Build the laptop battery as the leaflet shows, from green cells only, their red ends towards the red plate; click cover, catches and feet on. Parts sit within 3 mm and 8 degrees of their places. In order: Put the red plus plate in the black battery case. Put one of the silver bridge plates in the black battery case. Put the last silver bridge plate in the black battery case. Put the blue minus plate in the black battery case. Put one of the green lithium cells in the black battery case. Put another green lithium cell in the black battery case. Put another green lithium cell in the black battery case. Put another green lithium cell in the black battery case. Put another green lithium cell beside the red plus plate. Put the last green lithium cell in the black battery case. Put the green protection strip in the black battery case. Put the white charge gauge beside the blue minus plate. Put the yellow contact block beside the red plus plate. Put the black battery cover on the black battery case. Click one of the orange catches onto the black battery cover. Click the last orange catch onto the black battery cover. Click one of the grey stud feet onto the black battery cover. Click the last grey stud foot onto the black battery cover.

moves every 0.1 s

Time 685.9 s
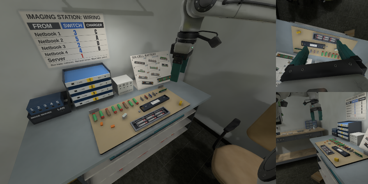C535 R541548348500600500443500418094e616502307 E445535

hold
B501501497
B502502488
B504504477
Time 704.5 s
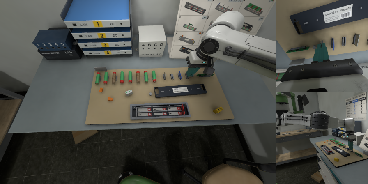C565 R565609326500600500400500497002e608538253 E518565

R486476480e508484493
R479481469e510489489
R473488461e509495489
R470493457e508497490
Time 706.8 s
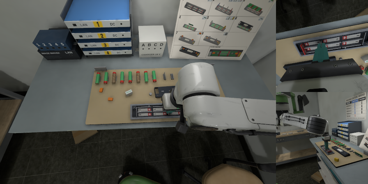C565 R533611280500600500400500496002e612543247 E518565

R500504499
R500504500
R500504501
R500503500
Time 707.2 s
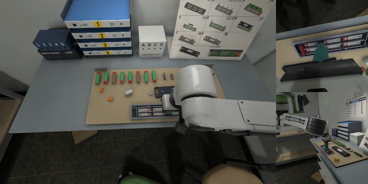C565 R533613280500600500400500496002e612544246 E518565

hold
R500500500
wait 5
R500500500500500500514
hold
hold
hold
hold
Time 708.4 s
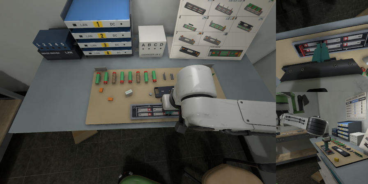C565 R533613280500600500400500496009e612544246 E518565

hold
R500497499
R500489500
R500481504
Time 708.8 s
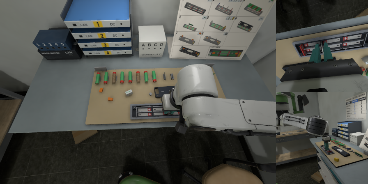C565 R533611280500600500400500496016e612543247 E518565

R501478518
R501481533
R502488546
R502495552e485493520
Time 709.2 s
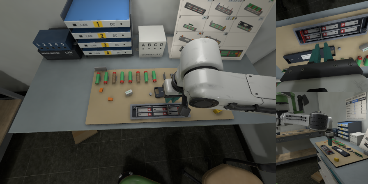C565 R534604292500600499400500496016e609538252 E518565

R503498555e482493522
R502499555e480496522
R502501552e479499521
R502503546e481499518
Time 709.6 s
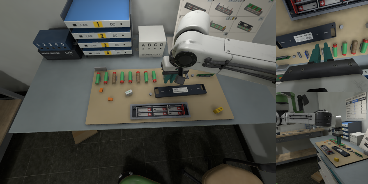C565 R535603315500600499400500496016e601536261 E518565

R502508534
R502511521
R501509509
hold
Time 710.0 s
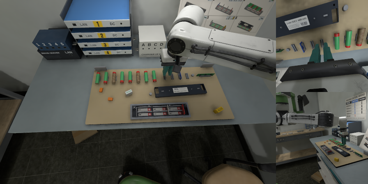C565 R535607326500600499400500496016e596538265 E518565

hold
hold
hold
R500506500501501500500
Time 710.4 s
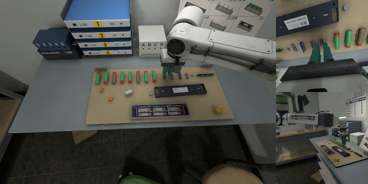C565 R535607326500600500400500496016e596538265 E518565

R500512500
R500515499
R500514500
R500509500
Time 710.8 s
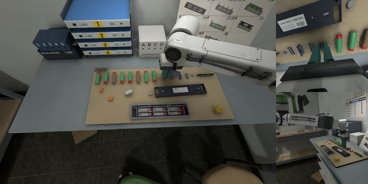C565 R535613326500600500400500497016e595541265 E518565

hold
hold
hold
R500499500500500500485
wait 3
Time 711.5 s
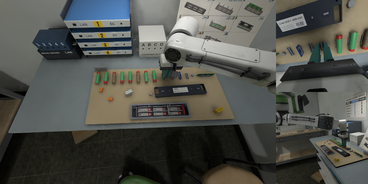C565 R535613326500600500400500497013e595542265 E518565

hold
hold
R500495499
R499486499
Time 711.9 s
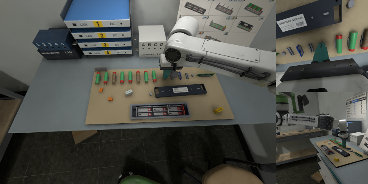C565 R535613326500600500400500497002e595542265 E518565

R497478492e504487499
R492475479e508484496
R486478466e511487493
R481486456e509495493
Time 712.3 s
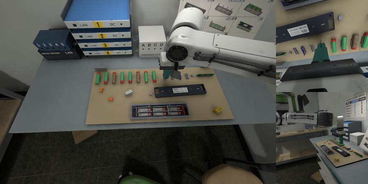C565 R532604318500600501400500497002e599537263 E518565

R479492450e509499492
R479497448e506502494
R479500448e503506496
R478501448e501508498
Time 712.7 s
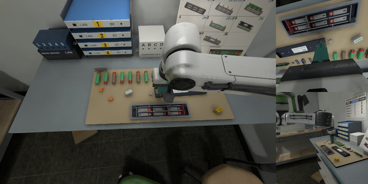C565 R523601296500600501400500497002e601537260 E518565

R481505452e498508500
R484513461
R489518475
R495518488
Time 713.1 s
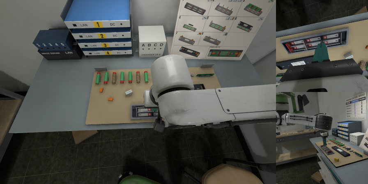C565 R516606280500600501400500497002e600542260 E518565

R499514497
hold
hold
hold
hold
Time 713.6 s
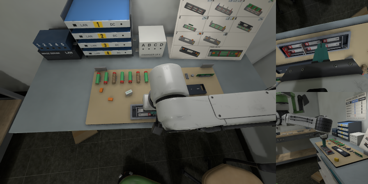C565 R516610279500600500400500497002e600545260 E518565

hold
R500501500
hold
R499502500
R499503500
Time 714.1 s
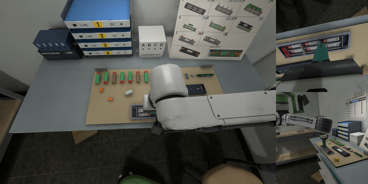C565 R516611279500600500400500497002e600545260 E518565

R500504500
R500504500
R500504500
R500504500
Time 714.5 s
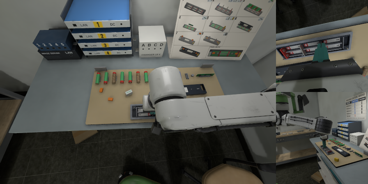C565 R516613279500600500400500497002e600547260 E518565

hold
R500500500
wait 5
R500500500500500500514
hold
hold
hold
hold
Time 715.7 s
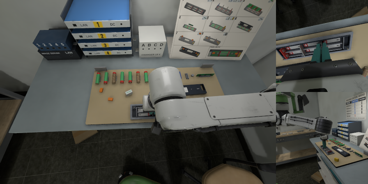C565 R516613279500600500400500497012e600547260 E518565

hold
hold
R500494499
R500486500
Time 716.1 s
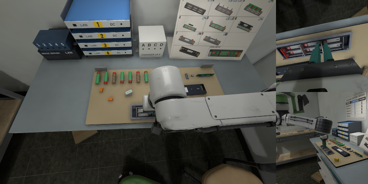C565 R516611279500600500400500497016e600547260 E518565

R505481506
R512479515
R521483525
R528490533
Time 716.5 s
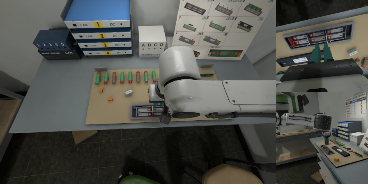C565 R522604287500600500400500497016e603541258 E518565

R532496538e512489490
R533499539e509491492
R533500539e505494495
R533499540e503495497
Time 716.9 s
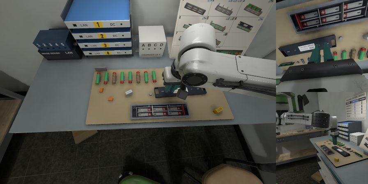C565 R537604304500600500400500497016e607537255 E518565

R532499539e502494499
R532500539e500495501
R531501537
R528501533
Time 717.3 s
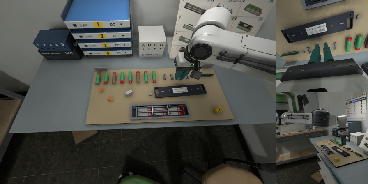C565 R550604320500600500400500497016e607536255 E518565

R521505526
R514510517
R508510509
R503505503
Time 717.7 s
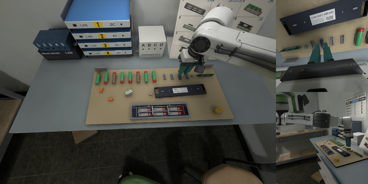C565 R556607326500600500400500497016e605538256 E518565

hold
hold
hold
R500506500
